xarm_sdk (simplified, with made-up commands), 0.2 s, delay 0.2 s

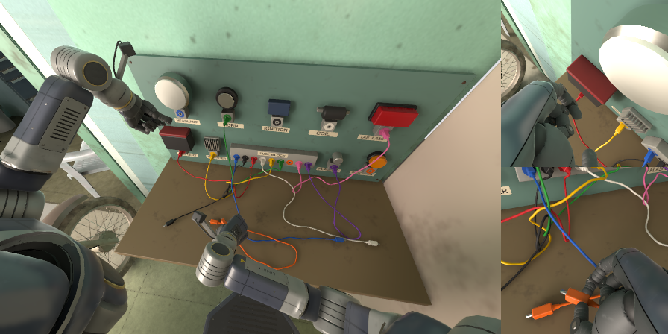R 348 136 43, 28 45 -85, 77 -63 -8, 2, tips 19 34 107, 18 58 109, 6 45 61, -10 42 55, -22 42 50. L 534 333 309, 23 -63 -74, -43 -75 50, 25, tips 16 -19 106, 17 -75 108, 6 -44 74, -10 -40 66, -21 -40 59. Base. Camera 109 14 655, 64 9 -76, 15 -99 0
right.set_servo_cartesian([348.5, 135.7, 42.7, -174.6, -31.8, 48.1])
right.set_gripper_position(15)
right.move_thumb(19.2, 34.5, 106.7)
right.move_index(18.2, 57.5, 108.9)
right.move_middle(6.4, 44.8, 61.3)
right.move_ring(-10.0, 42.1, 55.1)
right.move_little(-21.9, 42.0, 50.2)
left.set_servo_cartesian([533.6, 333.4, 309.5, 145.7, -26.5, -12.8])
left.set_gripper_position(220)
left.move_thumb(16.2, -19.3, 106.4)
left.move_index(16.5, -74.7, 107.9)
left.move_middle(5.9, -43.6, 73.9)
left.move_ring(-9.9, -39.7, 66.3)
left.move_little(-21.1, -39.6, 59.2)
base.move(0.0, 0.0, 0.0)

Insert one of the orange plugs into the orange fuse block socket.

right.set_servo_cartesian([384.5, 81.1, 109.4, -149.6, -28.7, 24.6])
right.set_gripper_position(0)
right.move_thumb(19.3, 48.5, 98.7)
right.move_index(21.2, 41.5, 98.9)
right.move_middle(6.3, 44.8, 60.7)
right.move_ring(-10.0, 44.1, 55.1)
right.move_little(-21.8, 42.7, 49.7)
left.set_servo_cartesian([533.9, 333.2, 309.4, 145.7, -26.5, -12.8])
left.set_gripper_position(219)
left.move_thumb(15.8, -19.2, 106.5)
left.move_index(16.3, -75.2, 107.6)
left.move_middle(5.8, -43.4, 73.8)
left.move_ring(-9.9, -39.9, 65.5)
left.move_little(-20.9, -39.6, 59.4)
base.move(0.1, 0.0, 0.0)
